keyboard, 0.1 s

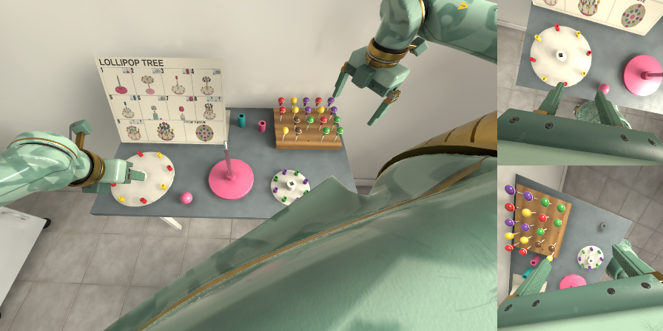R 272 359 389, 1 100 -2, 52 -2 -85, 110. L -309 448 231, 1 93 36, 100 0 -2, 56. Base. Head -33 60. Camera 638, 0 86 51, 100 0 0

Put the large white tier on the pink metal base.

L> a14 f18 w8 i3 e4
